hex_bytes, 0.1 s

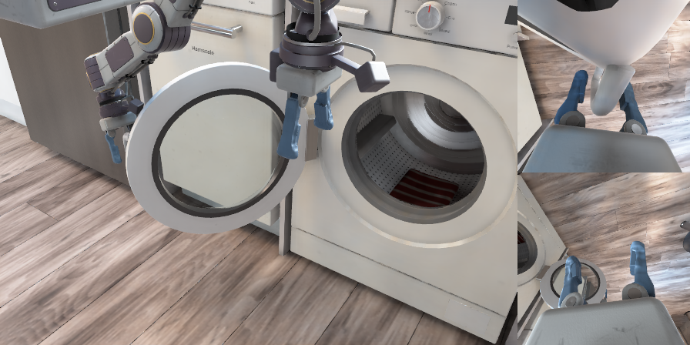R 57 273 510, 0 100 0, -57 0 -82, 72. L -299 560 949, 27 89 -37, -80 0 -60, 44. Camera 809, 0 54 84, 100 0 0

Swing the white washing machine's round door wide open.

8008008008008008000007E180176D80080080061F
